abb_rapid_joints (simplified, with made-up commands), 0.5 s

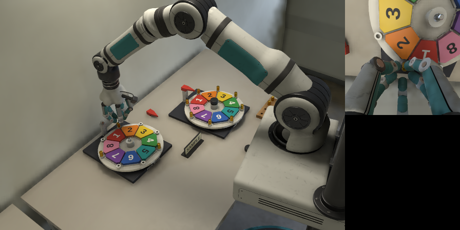R joints 3 51 76 0 53 -34, 708 -39 99, 0 -1 -100, 86 51 0, 22, tips 0 -19 147, 18 -6 147, 11 15 147, -11 15 146, -18 -6 147. Torso joints 708. Base. Camera 13 726 912, 40 -67 -63, -89 -46 -7
MoveAbsJ [3.4,51.4,75.7,-0.3,52.7,-33.8], v10, fine, tool0;
g_MoveTo 21.7;
Set_thumb [0.0,-18.6,146.5];
Set_index [17.8,-5.6,146.6];
Set_middle [11.1,15.4,146.9];
Set_ring [-10.9,15.4,146.5];
Set_little [-17.6,-6.0,146.7];
Set_torso [707.9];
Set_base [0.0,0.0,0.0];

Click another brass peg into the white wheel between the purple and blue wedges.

MoveAbsJ [11.6,36.4,99.0,-0.1,44.6,-44.2], v300, fine, tool0;
g_MoveTo 21.2;
Set_thumb [0.0,-18.5,146.5];
Set_index [18.0,-5.9,145.8];
Set_middle [11.3,15.7,146.1];
Set_ring [-11.0,15.3,146.1];
Set_little [-17.3,-6.1,146.7];
Set_base [-0.2,0.0,0.0];
